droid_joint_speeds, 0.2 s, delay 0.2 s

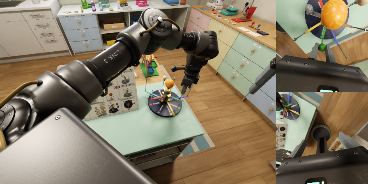R joints 156 10 -133 109 -42 52 -173, 441 -120 471, 0 0 -100, 0 -100 0, 110. L joints 100 1 -123 57 -67 27 66, 642 113 178, -1 0 -100, 99 14 -1, 24. Torso joints 748. Base. Head 36 48. Camera 114 46 683, 54 39 -74, 59 -81 0

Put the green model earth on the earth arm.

[0.00, 0.00, 0.00, 0.01, 0.00, 0.00, 0.00, 0.00, 0.00, 0.00, 0.00, 0.01, 0.00, -0.01, 0.01, 0.66, 0.000, 0.000, 0.000, 0.00, 0.00, 0.00]
